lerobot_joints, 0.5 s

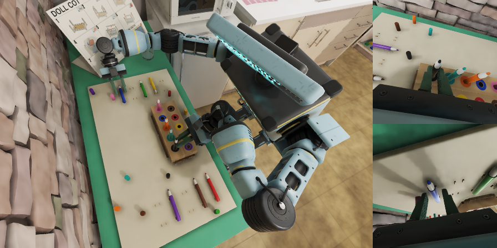R joints 120 43 -72 47 117 -93 96, 661 -337 29, -2 64 -76, -100 -1 2, 33. L joints 140 24 -92 129 52 -98 103, 512 53 106, 77 -1 -64, -1 -100 1, 13. Torso joints 234. Base. Camera 640 279 719, -27 -41 -87, -91 39 10
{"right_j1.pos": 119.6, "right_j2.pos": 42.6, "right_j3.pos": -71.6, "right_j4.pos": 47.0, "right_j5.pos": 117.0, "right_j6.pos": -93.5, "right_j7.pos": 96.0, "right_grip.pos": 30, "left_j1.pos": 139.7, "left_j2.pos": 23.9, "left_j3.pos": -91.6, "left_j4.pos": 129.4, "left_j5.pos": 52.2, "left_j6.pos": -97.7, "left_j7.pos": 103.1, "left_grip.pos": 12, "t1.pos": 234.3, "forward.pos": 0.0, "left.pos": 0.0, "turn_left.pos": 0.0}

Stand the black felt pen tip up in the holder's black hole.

{"right_j1.pos": 119.6, "right_j2.pos": 42.7, "right_j3.pos": -71.6, "right_j4.pos": 47.0, "right_j5.pos": 117.0, "right_j6.pos": -93.5, "right_j7.pos": 96.0, "right_grip.pos": 30, "left_j1.pos": 138.5, "left_j2.pos": 23.8, "left_j3.pos": -92.6, "left_j4.pos": 129.6, "left_j5.pos": 50.6, "left_j6.pos": -97.5, "left_j7.pos": 103.6, "left_grip.pos": 0, "t1.pos": 234.3, "forward.pos": -0.1, "left.pos": 0.1, "turn_left.pos": 0.0}
